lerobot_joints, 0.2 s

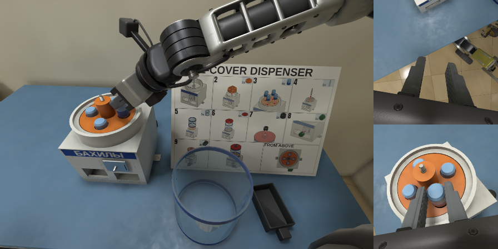R joints 118 35 -115 120 -118 35 60, 467 2 228, 53 55 -64, 72 -69 0, 25. L joints 132 61 -97 117 -57 98 -4, 340 218 332, 8 -15 -98, -89 -46 0, 30. Torso joints 301. Base. Head -20 44. Camera 117 -28 457, 67 -25 -70, -34 -94 0
{"right_j1.pos": 118.1, "right_j2.pos": 35.0, "right_j3.pos": -115.4, "right_j4.pos": 120.1, "right_j5.pos": -117.8, "right_j6.pos": 34.6, "right_j7.pos": 59.6, "right_grip.pos": 23, "left_j1.pos": 132.3, "left_j2.pos": 61.4, "left_j3.pos": -96.7, "left_j4.pos": 116.7, "left_j5.pos": -57.0, "left_j6.pos": 97.6, "left_j7.pos": -3.6, "left_grip.pos": 27, "t1.pos": 300.6, "forward.pos": 0.0, "left.pos": 0.0, "turn_left.pos": 0.0, "pan.pos": -20.1, "tilt.pos": 44.1}

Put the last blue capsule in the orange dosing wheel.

{"right_j1.pos": 116.3, "right_j2.pos": 35.1, "right_j3.pos": -115.9, "right_j4.pos": 120.5, "right_j5.pos": -121.7, "right_j6.pos": 34.6, "right_j7.pos": 61.8, "right_grip.pos": 14, "left_j1.pos": 132.3, "left_j2.pos": 61.4, "left_j3.pos": -96.7, "left_j4.pos": 116.7, "left_j5.pos": -57.0, "left_j6.pos": 97.6, "left_j7.pos": -3.6, "left_grip.pos": 27, "t1.pos": 300.6, "forward.pos": 0.0, "left.pos": 0.0, "turn_left.pos": 0.0, "pan.pos": -20.1, "tilt.pos": 44.1}
